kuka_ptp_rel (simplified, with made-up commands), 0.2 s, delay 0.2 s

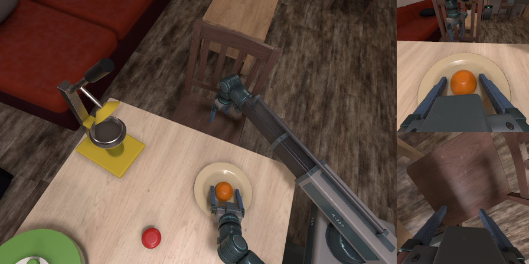R joints 34 121 160 0 -90 0, 614 -555 678, 0 0 -100, -56 -83 0, 80. L joints -23 8 17 49 -60 -67, 491 -187 781, 21 -79 -57, -97 -24 -1, 80. Torso joints 428. Camera 603 94 1648, 6 -48 -88, -93 -34 12

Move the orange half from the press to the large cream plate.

L: PTP_REL {A1 1.18, A2 -2.9, A3 -2.9, A4 3.73, A5 0.20, A6 -2.50}
